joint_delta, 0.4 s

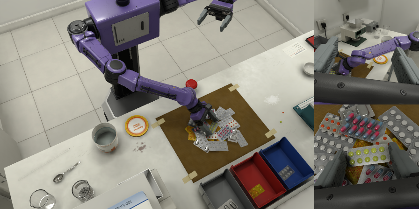R joints 88 -7 76 45 61 40 21, 718 136 23, 65 39 -65, 56 -82 8, 75. L joints 141 101 73 124 -18 -54 149, 428 249 374, 51 -86 -7, -86 -50 -14, 94. Torso joints 723. Camera 1092 -360 1181, -45 24 -86, 47 88 0

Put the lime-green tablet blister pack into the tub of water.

R500499500499500500500497
